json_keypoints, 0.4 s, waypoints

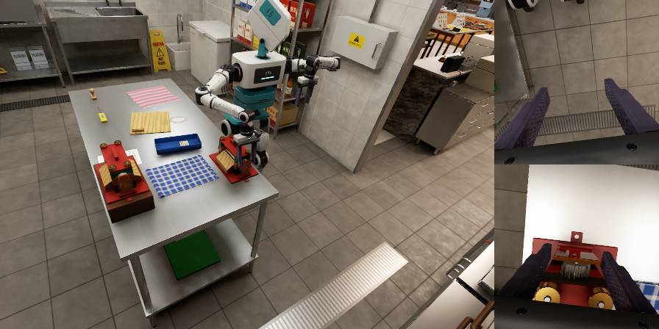R 571 -403 111, 18 -1 -98, -3 -100 1, 72. L 372 125 266, 0 0 -100, -1 100 0, 80. Base. Camera 1449 -1076 1005, -61 47 -63, 54 84 10
{"right": {"points": [548.5, -401.3, 229.0, 571.9, -356.6, 110.7, 569.4, -448.7, 111.3]}, "left": {"points": [372.1, 125.1, 385.9, 371.3, 175.1, 265.8, 372.1, 74.8, 265.9]}, "base": [0.0, 0.0, 0.000]}

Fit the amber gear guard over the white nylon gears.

{"right": {"points": [548.3, -395.8, 292.3, 571.7, -351.0, 174.1, 569.2, -443.1, 174.7]}, "base": [-0.1, 0.0, 0.000]}
